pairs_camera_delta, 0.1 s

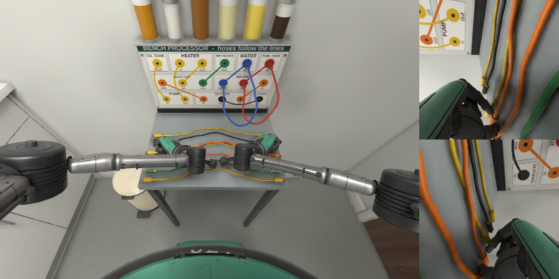R 238 54 661, 71 46 53, 16 -84 51, 10, tips 15 29 125, 15 65 125, 6 43 75, -10 41 66, -21 40 59. L -182 64 653, -71 47 53, 17 84 -52, 7, tips 15 -31 125, 15 -62 126, 6 -44 74, -10 -40 66, -21 -39 59. Base. Head 0 50. Camera 579, 0 -60 -80

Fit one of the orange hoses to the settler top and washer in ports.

R: position x=+0 y=+0 z=+0 grip=+1 thumb thumb_x=+0 thumb_y=+0 thumb_z=+0 index index_x=+0 index_y=+0 index_z=+0 middle middle_x=+0 middle_y=+0 middle_z=+0 ring ring_x=+0 ring_y=+0 ring_z=+0 little little_x=+0 little_y=+0 little_z=-1 | L: position x=+0 y=+0 z=+0 grip=+1 thumb thumb_x=+0 thumb_y=+1 thumb_z=+0 index index_x=+0 index_y=-1 index_z=+0 middle middle_x=+0 middle_y=+0 middle_z=+0 ring ring_x=+0 ring_y=+0 ring_z=+0 little little_x=+0 little_y=+1 little_z=-1 | base forward=+0 left=+0 turn_left=+0.0
